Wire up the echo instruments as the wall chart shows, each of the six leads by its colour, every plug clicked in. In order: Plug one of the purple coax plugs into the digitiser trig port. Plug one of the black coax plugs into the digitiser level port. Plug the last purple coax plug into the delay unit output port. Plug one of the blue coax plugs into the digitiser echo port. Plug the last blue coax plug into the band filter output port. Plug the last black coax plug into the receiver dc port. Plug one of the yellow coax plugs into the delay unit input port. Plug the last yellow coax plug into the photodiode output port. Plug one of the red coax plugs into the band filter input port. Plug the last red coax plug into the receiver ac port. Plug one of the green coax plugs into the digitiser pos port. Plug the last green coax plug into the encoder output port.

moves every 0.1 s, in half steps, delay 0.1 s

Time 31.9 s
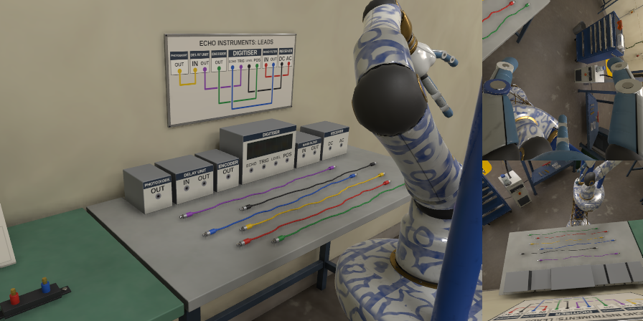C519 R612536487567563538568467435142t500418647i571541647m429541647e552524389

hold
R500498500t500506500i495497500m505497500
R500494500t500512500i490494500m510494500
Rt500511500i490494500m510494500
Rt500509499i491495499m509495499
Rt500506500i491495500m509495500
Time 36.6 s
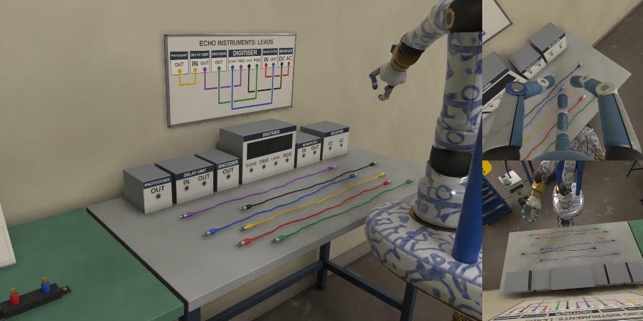C519 R617553610491558581567564462030t500477646i520511647m480511647e625493481

R405504620527548599500
R422536600514560593500
R433568573502566580500
R452602542491570566500e490536629
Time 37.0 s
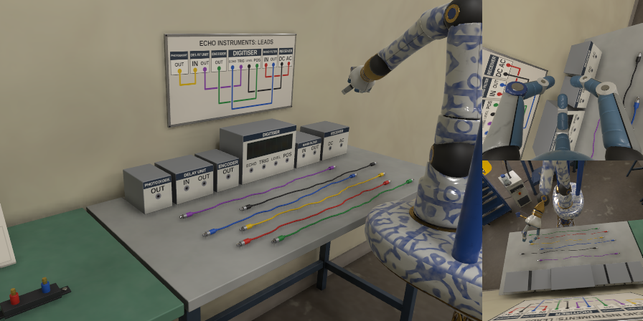C519 R601560632496542590494590457030t500477646i520511647m480511647e634495510

R466622510484568545500e473544615
R469628481481562525500e465550608
R472616465480552507500e462554594
R474596457484540491500e460554578
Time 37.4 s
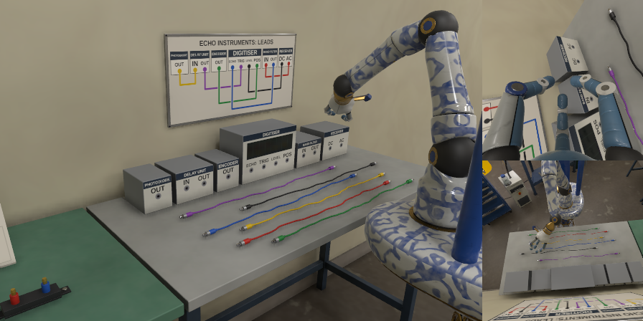C519 R596587630525555580455579459030t500477646i520511647m480511647e628505533

R476572455485530483500e461552564
R480554457487522481500e464546552
R484540463487516481500e468540540
R487528469489512482500e473534531
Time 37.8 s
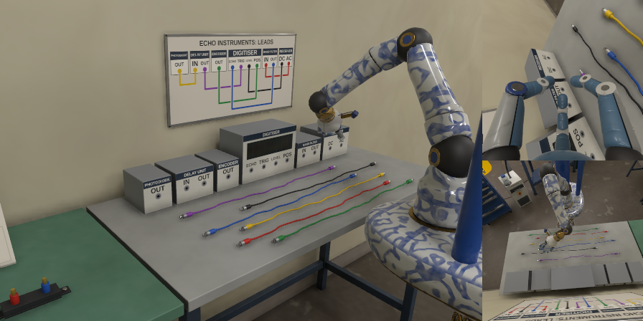C519 R592599620546558568459581458030t500477646i520511647m480511647e620515545

R489520474493508486500e479528523
R493510484496504490500e487518515
R498504492498502494500
R500502498
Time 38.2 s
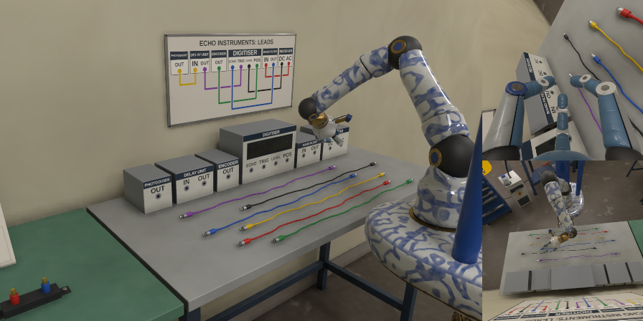C519 R591602616553557563464582457030t500477646i520511647m480511647e617519548

hold
hold
hold
R496512510500504500500
R491526520500508500500
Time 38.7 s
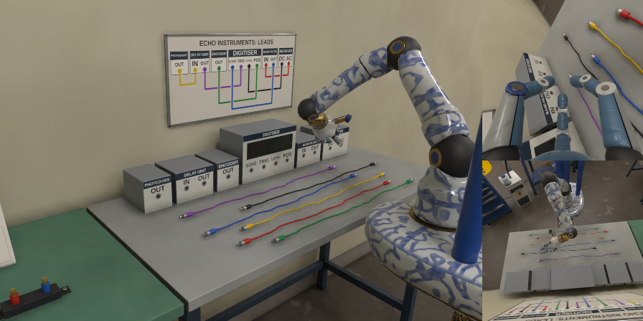C519 R591603617553556563464583457030t500477646i520511647m480511647e616520549

R488542535500512500500
R484554545500514500500
R482566553500514500500
R486572555500514500500
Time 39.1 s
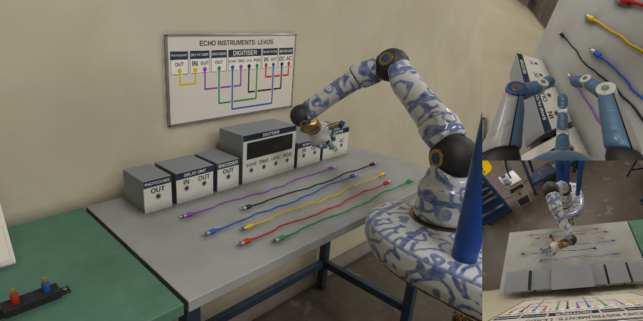C519 R588613625559557557460582460030t500477646i520511647m480511647e609534557

R492568548
R498558538502504500500
R503542528
R503530520
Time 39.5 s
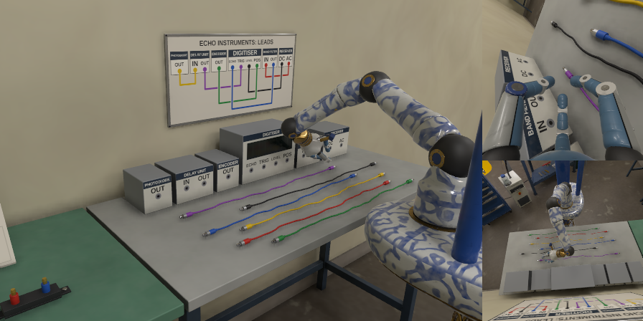C519 R587627634563557553457582463030t500477646i520511647m480511647e604549562

R502516510
hold
hold
hold
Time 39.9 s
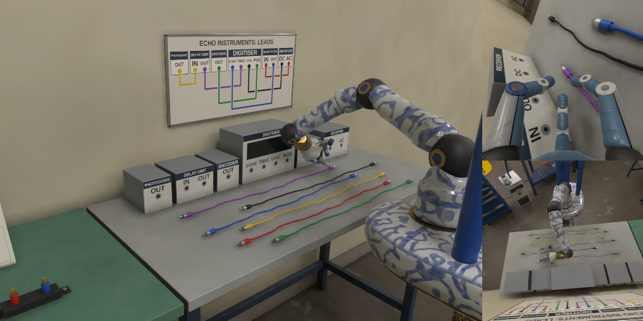C519 R587630636563557553457582463030t500477646i520511647m480511647e603551563

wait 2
R504500504
R506502506
R508504506
R508504506
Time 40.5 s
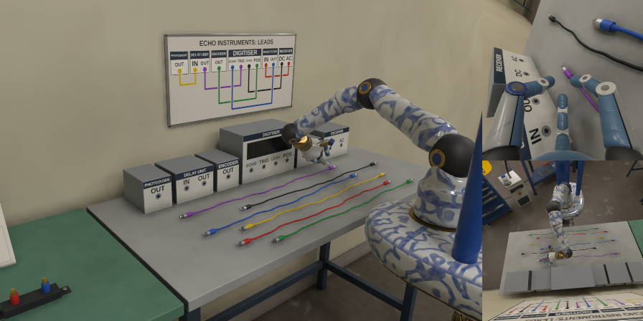C519 R588630637563557553457582463030t500477646i520511647m480511647e604551563

R508504506500502502500
R508504508
R508506506
R508506506
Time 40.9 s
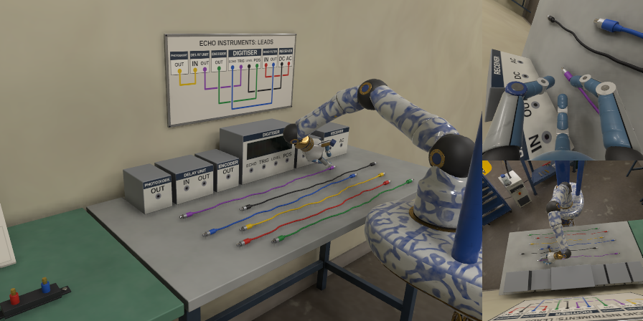C519 R590631639563557553456582463030t500477646i520511647m480511647e605552564

R508504506
R508504506
R506504506
R506504506500502500500
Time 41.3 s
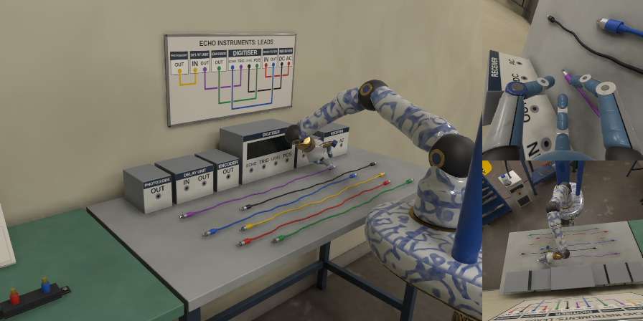C519 R592632640563557553456582463030t500477646i520511647m480511647e606552564

R508504506
R508504506
R508504506
R508504506
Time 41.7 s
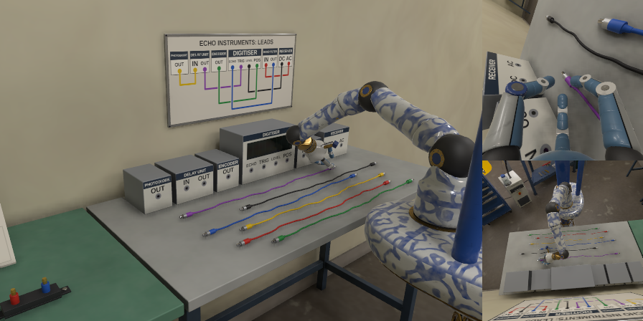C519 R593633641563557552456582464030t500477646i520511647m480511647e606553565

R506506506
R506508506
R506508504
R506508504
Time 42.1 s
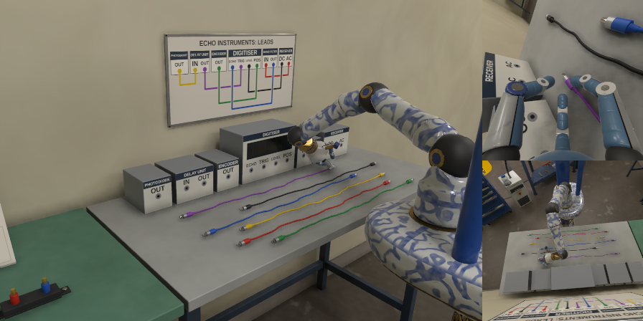C519 R595635642563557552456582464030t500477646i520511647m480511647e607554565

R506508504
R504508504
R502508502
R500506502
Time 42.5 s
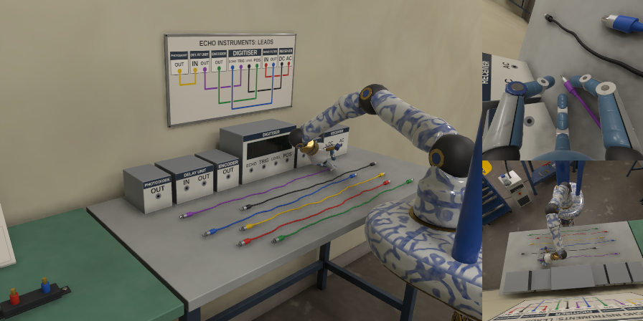C519 R596637643564557552456582464030t500477646i520511647m480511647e607556566

R500506500
R500508500
R500508500
R500510500
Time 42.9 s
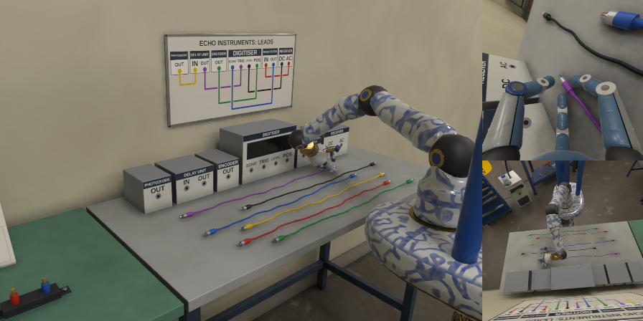C519 R596638643563557552456582464029t500477646i520510646m481510646e607557566

R500498500i500502500
R502496502m499504501
hold
Rm499501500
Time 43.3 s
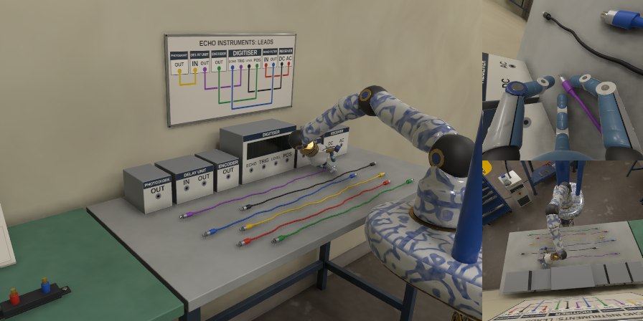C519 R596638643563557552456582464029t500477646i520511646m480511646e607557566

hold
Rm499501500
R500502500t500504500i497498500m504499500
R500504500
R500508500t500505500i496498500m504499500
R500510500t500505500i496499500m504499500
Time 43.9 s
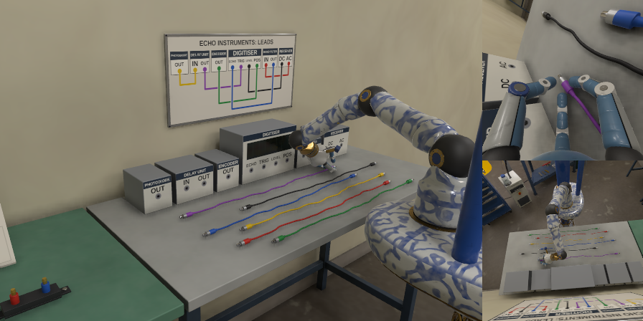C519 R596639643563557552456582464022t500481646i517508646m483508646e606557566

R502508500i496499501m504499501
R502506500t500505500i496500501
Rt500505500i496501501m504501501
Rm505500500
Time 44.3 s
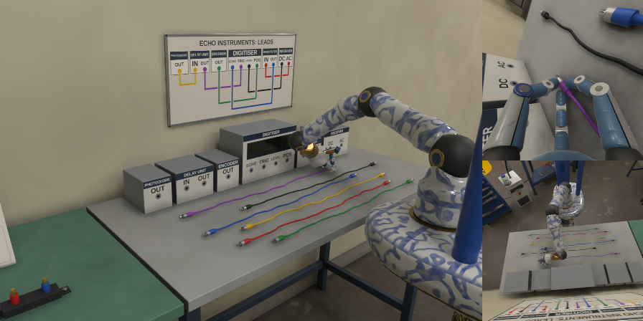C519 R596639643563557552456582464012t500487646i514505647m486504646e606558566

Rt500501499i497501499m503502499
Rt500504497i491498496m508499496
Rt500508495i485495492m514495492
Rt500512493i480492488m519493488
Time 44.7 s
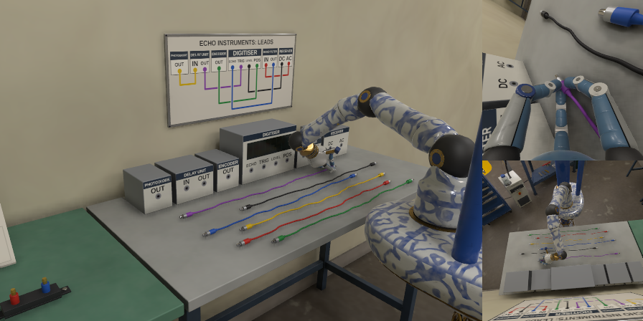C519 R596640643563557552456582464007t500491644i512503646m488503646e606558566

Rt500510495m519493489
hold
Rt500508496
hold
Ri481493489
R500494500
R498480498
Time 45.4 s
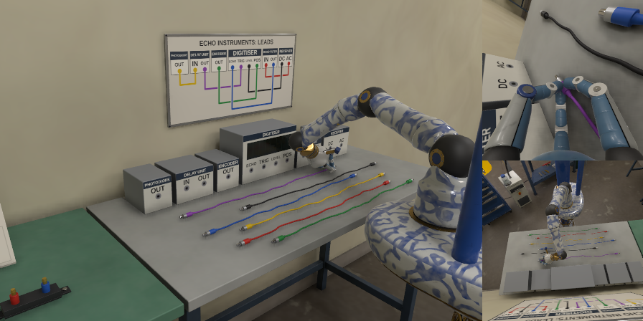C519 R596640643563557552456582464005t500492644i512503645m488503645e606557566

R494460494500496500500
R488442491500490500500
R479428483500480500500
R471422475500472500500t500507496m519494490
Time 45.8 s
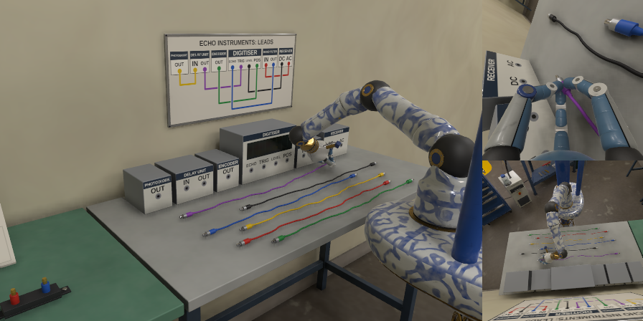C519 R594630642560557556458582461005t500493644i512503645m488503645e609546563

R467430469500468500500i481494489
R464452466500466500500m519495489
R460470464500464500500
R458482460498464500500
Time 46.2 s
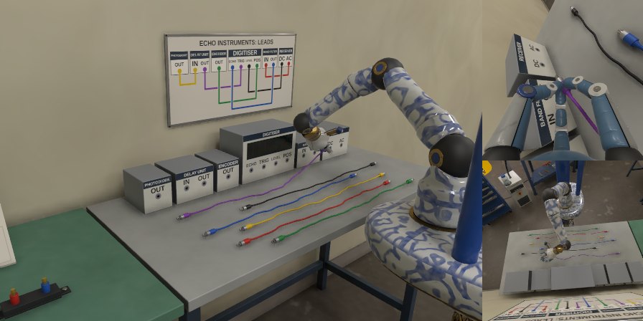C519 R586617635544556570469583453005t500493644i512503645m488503645e613530556

R458490458498464500500e515464479
R460496458500464500500e515470481
R460498458500464500500e511474481
R458500456500464500500i480494488m519495489
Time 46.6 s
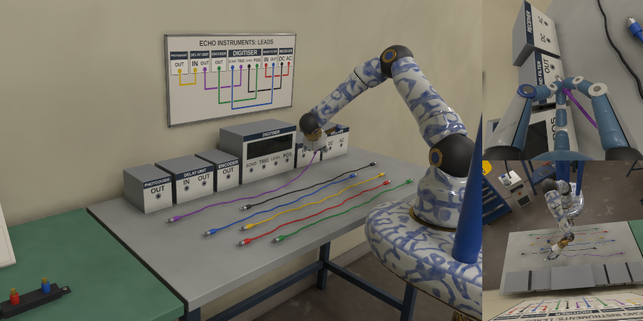C519 R576615626523556579484583446005t500493644i512503645m488503645e616523551

R458500458500464500500
R458500458500462500500
R460500458500462500500
R460500458500464500500
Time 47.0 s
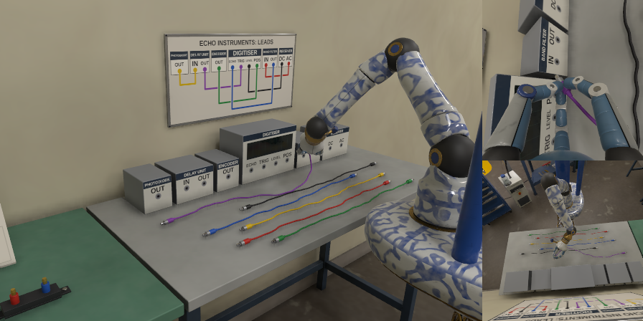C519 R566615617500556583500583444005t500493644i512503645m488503645e617519548

R458500458500464500500
R456502460500462500500
R454506462500462500500m520495488
R454512468500464500500
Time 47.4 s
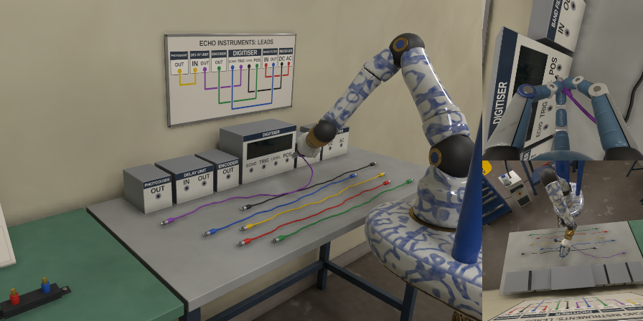C519 R555615608477556580516583447005t500493644i512503645m488503645e619517546

R451522472500464500500
R447532480500464502500m520495489
R446540490500468502500t500506497
R452546500500474500500i479495488
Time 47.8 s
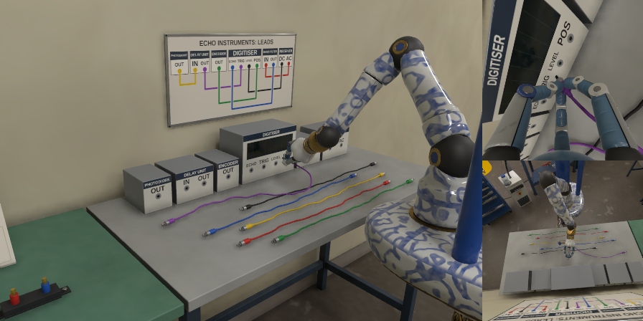C519 R543621602457556571529583453005t500493644i512503645m489503645e619523552

R462542504500480500500
R472534505500486502500
R482522505500492502500
R492510502m520495488
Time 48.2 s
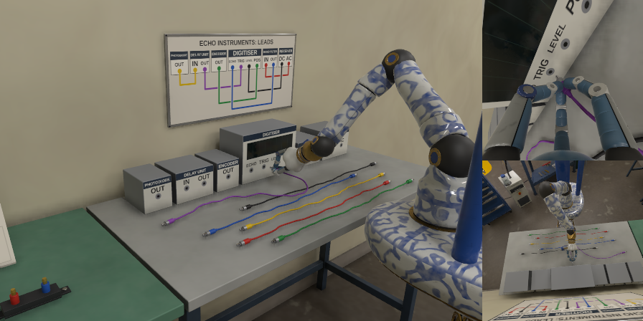C519 R535629603448555565535583457005t500493644i512503645m489503645e618531558

hold
hold
hold
hold
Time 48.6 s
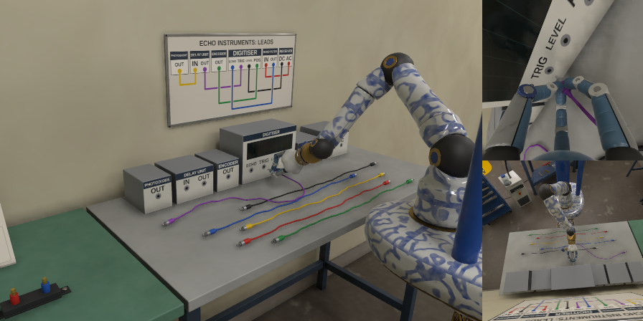C519 R535630603448555565535583457005t500493644i512504645m489504645e618531558

hold
hold
R498498500i479495488
R494496502
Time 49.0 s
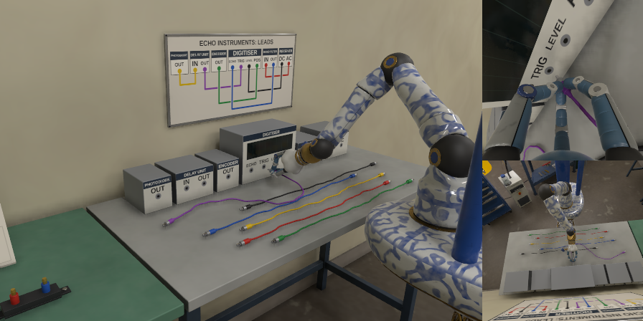C519 R535630603448555565535583457005t500493644i512504645m489504645e618531558

R492496504500502500500
R492496506
R492496506502502502500m521496488
R492496506
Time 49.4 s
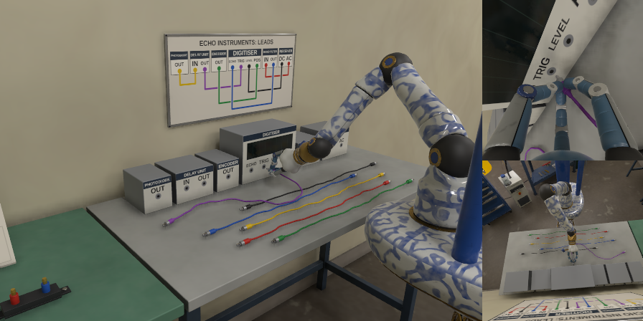C519 R533629604448555565534583457005t500493644i512504646m488504645e617531558

R492498506t500505497i479496488
R492498506
R492498506
R494500506
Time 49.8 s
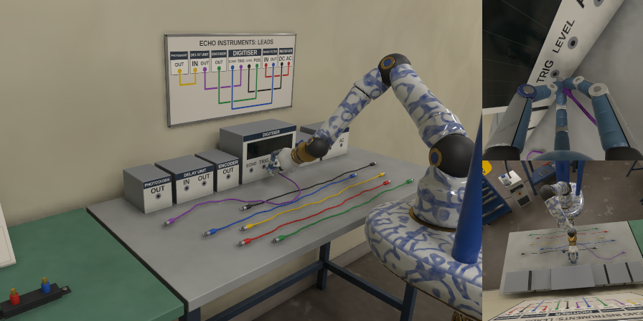C519 R531628605448554566534584457005t500493643i512504646m489504645e616532558

R496500506
R496500506
R496500506
R494498506t500504498
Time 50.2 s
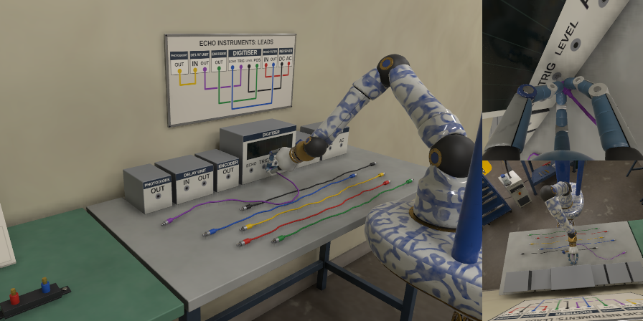C519 R530629607448554566534584457005t500493643i512504646m489504645e615532558

hold
hold
hold
R494500506
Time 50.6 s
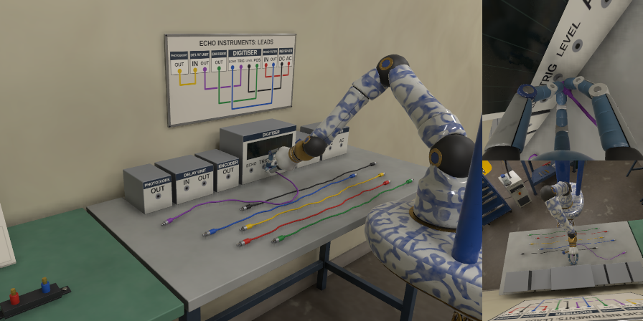C519 R530628607448554566534584457005t500493643i512504646m489504645e615532558

R492500510
R491500512
R489500515
R487500517t500502499
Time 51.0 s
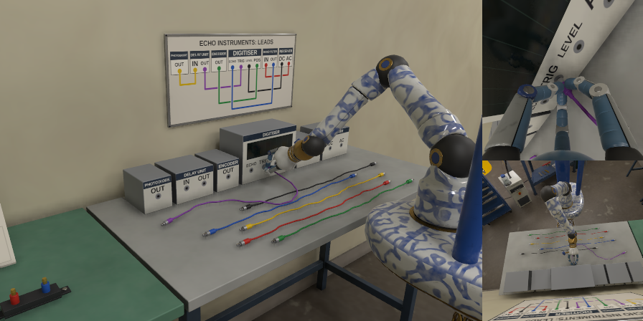C519 R529628608448555566534584457005t500494643i512505645m489505645e614533558

R487500517
Ri478494488
hold
R494502506t500501500
R498502502t500506497i482491490m517491490
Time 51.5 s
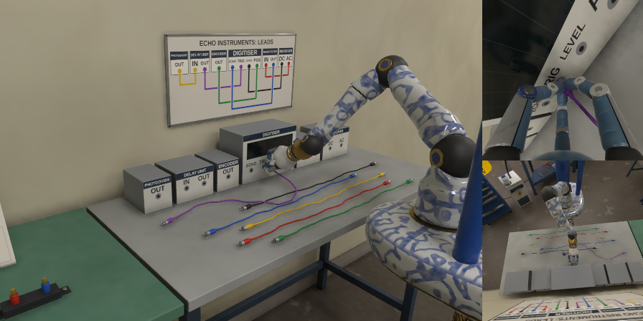C519 R529628609448555566534584457005t500495643i512506645m489506645e614533558

R502502498t500506496
R502502498t500507496
R502500498m518493490
Ri482494490
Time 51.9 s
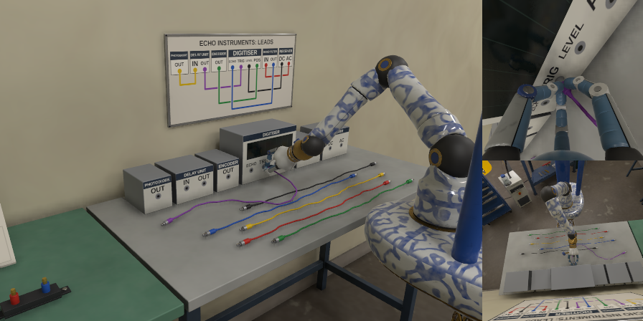C519 R529628608448554566534584457005t500494643i512504645m488504645e614533558

Rm518494490
Rt500508495
Rt500506497i486495493m514496493
Rt500502499i495498498m505498498
Rt500499500i501500500m499500500
Rt500499500i501501500m499501500
R500500500t500498500i501501500m499501500
hold
Rm499501499
Ri500501499
R502498498t500499500i501502500m499501500
R510494490t500491501i506505500m495505501
